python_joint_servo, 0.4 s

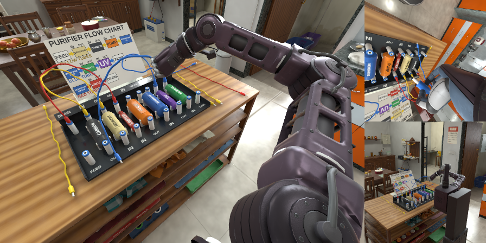R joints 103 80 -88 102 110 -52 -125, 540 -321 360, 94 -1 -34, -19 82 -54, 3, tips 17 27 90, 16 47 91, 5 37 53, -8 36 47, -18 35 42. Torso joints 753. Base. Head -41 46. Camera 111 -56 616, 53 -45 -72, -65 -76 0
arm.servo_j([1.790, 1.389, -1.545, 1.775, 1.923, -0.902, -2.175])
arm.gripper.move(0.003)
arm.move_thumb(0.017, 0.027, 0.090)
arm.move_index(0.016, 0.047, 0.091)
arm.move_middle(0.005, 0.037, 0.053)
arm.move_ring(-0.008, 0.036, 0.047)
arm.move_little(-0.018, 0.035, 0.042)
torso.move(0.753)
base.move(0.000, 0.000, 0.000)
head.move(-0.710, 0.798)

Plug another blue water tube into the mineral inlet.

arm.servo_j([1.683, 1.384, -1.536, 1.577, 2.112, -0.890, -2.448])
arm.gripper.move(0.000)
arm.move_thumb(0.017, 0.047, 0.078)
arm.move_index(0.019, 0.030, 0.078)
arm.move_ring(-0.008, 0.035, 0.047)
